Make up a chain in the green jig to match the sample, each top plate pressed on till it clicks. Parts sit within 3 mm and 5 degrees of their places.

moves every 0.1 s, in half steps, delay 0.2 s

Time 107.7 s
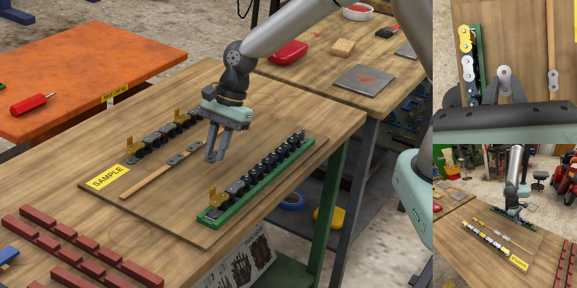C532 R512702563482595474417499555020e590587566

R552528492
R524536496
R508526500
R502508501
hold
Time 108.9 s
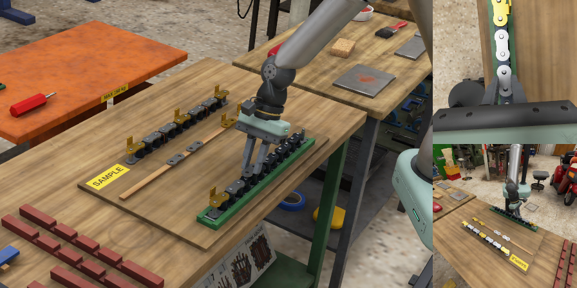C532 R530708561483595474417500555020e597582567

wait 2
R500502500
hold
R500504500
R500510500
R499516498
R499520498
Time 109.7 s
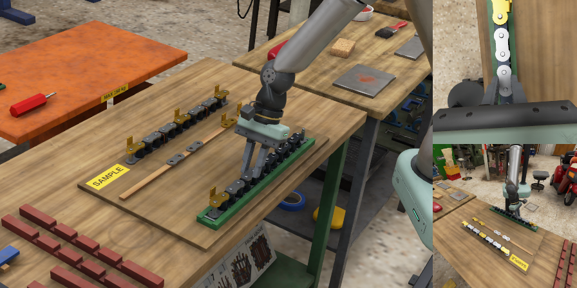C532 R530710560483595474417500555020e595583568

R499524498
hold
R499522498
R499514498
R500506500
R500500500
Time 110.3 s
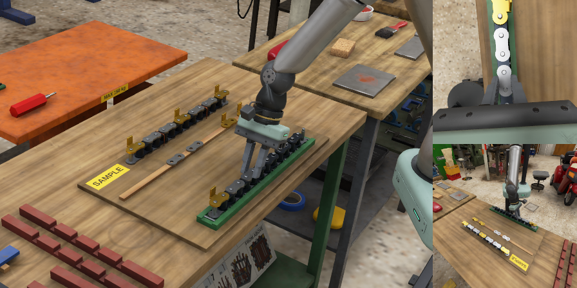C532 R530711560482595474417500555020e595583568

R500492500
hold
hold
hold
R500502500
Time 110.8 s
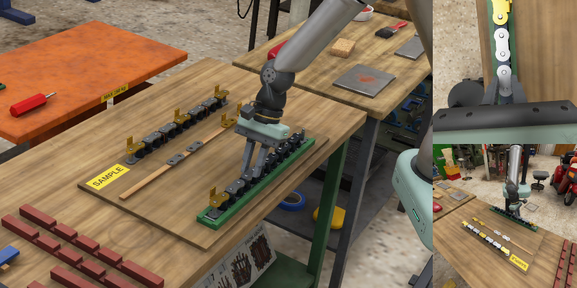C532 R530710560483595474417500555020e596583568

R500508500500502500510
R500508500
hold
hold
hold
hold
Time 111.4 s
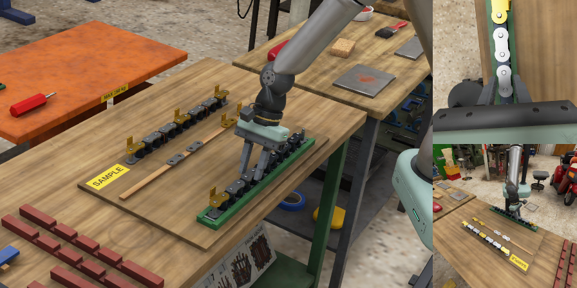C532 R530711560483595475417500556030e595584568

R499480502
R498458508500498500488
R495444534502500499500
R487442561505500497500e525486501
R485464585508500494500e500500506
R482492601510500493500e475514514
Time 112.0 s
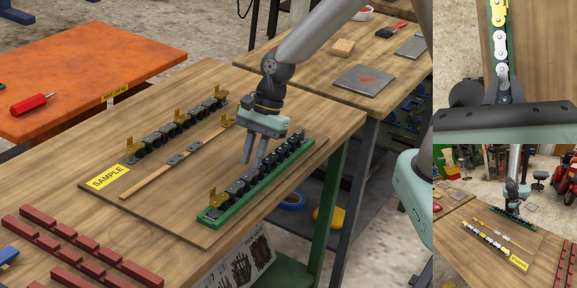C532 R530704564483595475417500556018e600581568

R480506609511500491500
R480508609512500493500
R478508608512500493500
R478508608510500493500
R481510607510500493500
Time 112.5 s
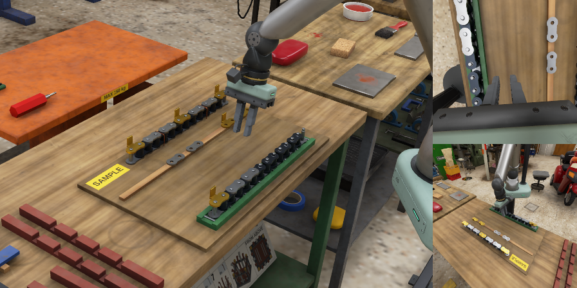C532 R524700594490598485417500555018e592585573

R482508607512500495500
R481508607512500495500e461538529
R479510604510500494500e458542530
R483518591510500494500
R488526573510500494500
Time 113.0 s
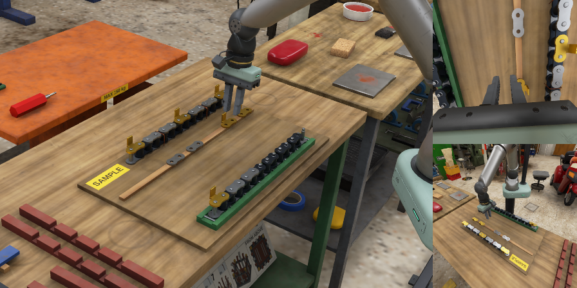C532 R519702623497600495417500555018e581596582

R492534543
R495538519
R498524506
hold
hold
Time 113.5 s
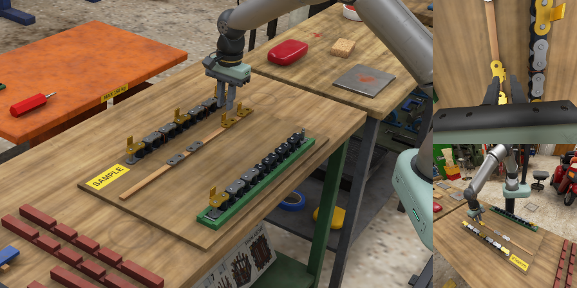C532 R517710637500600500416500555018e575603588

hold
R500516500500502500500
R501530498
R500536500
R500530500
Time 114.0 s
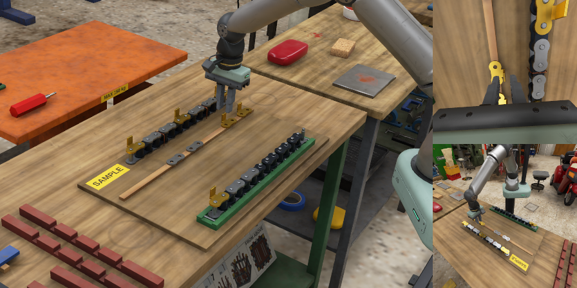C532 R517713637500600500417500556018e574605588

R500518500
hold
hold
R500500500500500500482
hold
